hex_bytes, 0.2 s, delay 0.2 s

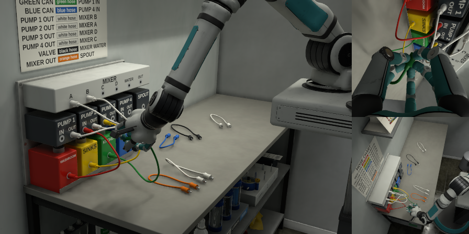R -122 421 1153, -43 61 67, 38 -55 74, 13, tips 0 -15 143, 20 -6 145, 7 10 142, -8 13 143, -16 -5 143. Base. Camera 641, 1 29 96, 100 -3 0

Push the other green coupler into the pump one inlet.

9B66E59667637DF898FFF80081B7DD7CD80B7CE7DC7D87CF81D7CD7D982980E7DA800800800
